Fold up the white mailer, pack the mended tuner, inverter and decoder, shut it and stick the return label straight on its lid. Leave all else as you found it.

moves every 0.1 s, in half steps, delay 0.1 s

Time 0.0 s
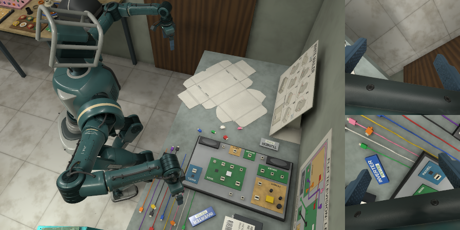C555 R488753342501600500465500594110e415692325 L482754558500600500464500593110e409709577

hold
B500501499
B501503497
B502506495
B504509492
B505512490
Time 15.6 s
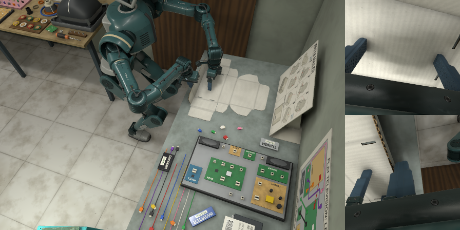C555 R507781496517597519408509539000e447728431 L542791511501600500536500593110e531726585

R475522451504526515500
R477522450504526515500
R485516446504524515500
R498508443505526514500
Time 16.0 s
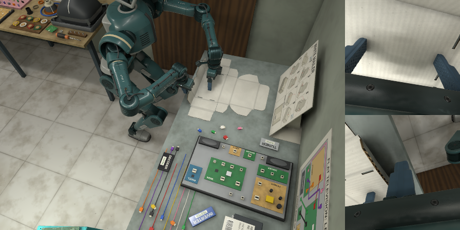C555 R503785487511598519416499554000e439728428 L542791511501600500536500593110e531726585

R525492451504530511500
R549482465506534509500
R564482478504536508500
R563488490504538508500
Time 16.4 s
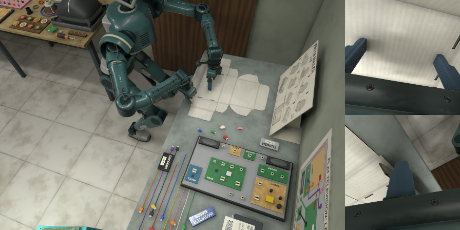C555 R509783478508598521430491571000e441728429 L542791511501600500536500593110e531726585

R553490503505538506500e540494513
R540490513505538506500
R532492524505538506500
R527494530508536506500
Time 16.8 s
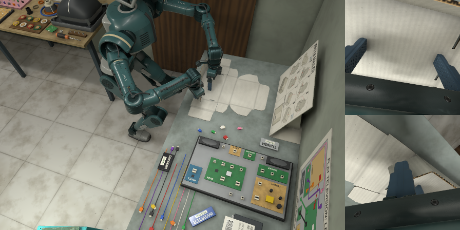C555 R519780479508597522454484587000e449727432 L542791511501600500536500593110e531726585

R520494530509528504500
R510498527510522503500
R505500526512518501500
R504500525512518501500
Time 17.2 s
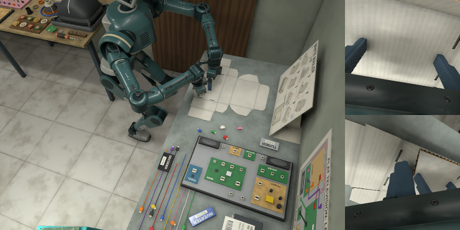C555 R522779485510596527473477593000e452728433 L542791511501600500536500593110e531726585

R503502522510518503500
R500504520510518503500
R499506522510518503500
R497506520510518503500
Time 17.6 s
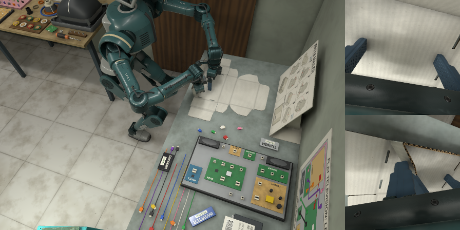C555 R522779490513594532486469594000e451730433 L542791511501600500536500593110e531726585

R497506518509518504500
R495508516509518504500
R492510517509516504500
R492510517509518504500
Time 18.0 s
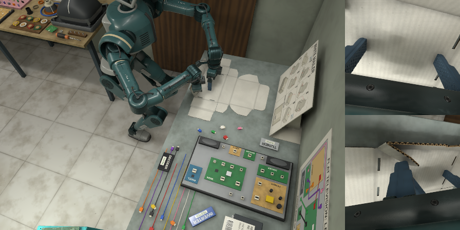C555 R521781494515592537499463593000e450731433 L542791511501600500536500593110e531726585

R486514519511524508500
R482516521512528511500
R488512513507520508500
R500504500502508504500
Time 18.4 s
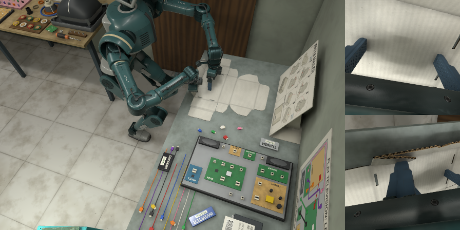C555 R518783498516590541517457588000e448733432 L542791511501600500536500593110e531726585

R524486468498502503500e510484500
R550468437492502504500e519474502
R560464417485504506500e530470507
R557470411477506510500
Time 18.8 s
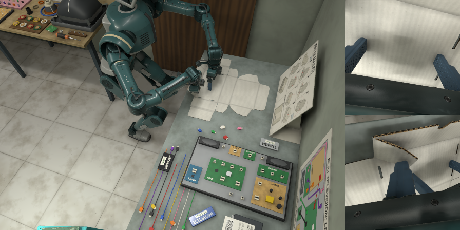C555 R524779490515592537521460589000e451729433 L542791511501600500536500593110e531726585

R549482405473508512500
R546492402473510512500
R553508407473510512500
R561522416473508512500
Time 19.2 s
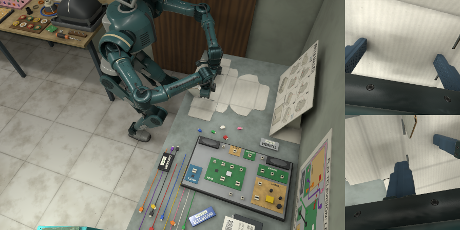C555 R535775469508598519529479593000e460724437 L542791511501600500536500593110e531726585

R560534430473508512500
R551534446474508511500
R531522468484506505500
R513510490492502501500
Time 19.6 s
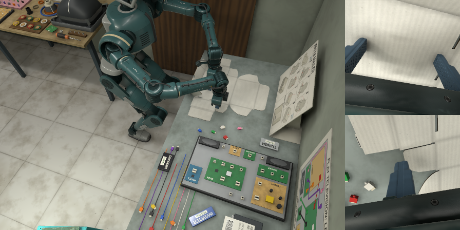C555 R545781456500600502536498593000e472724445 L542791511501600500536500593110e531725585

hold
hold
hold
hold
